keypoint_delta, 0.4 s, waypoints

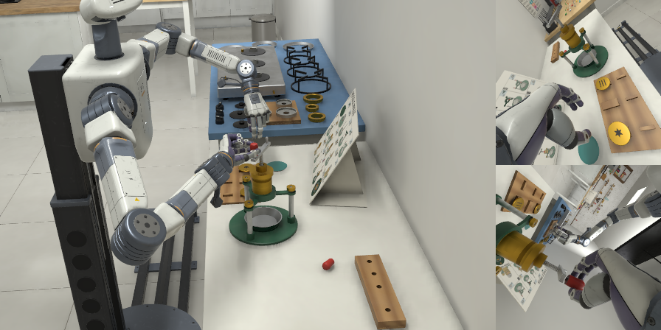R -17 747 1519, 83 8 55, -54 -3 84, 18, tips 15 29 124, 24 61 125, 6 63 125, -10 43 55, -22 42 51. L -15 874 1914, 0 100 0, -30 0 96, 46, tips 15 -17 124, 24 -77 126, 7 -77 125, -10 -40 66, -22 -39 59. Base. Camera 1047, -2 47 88, 100 4 0

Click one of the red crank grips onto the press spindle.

R500507500492499512508500487t501509498i499496499m501496499r500499500l500500500 L500500500501501495498501504t500501500i500500500m500500500r500500500l500500500 B500500500
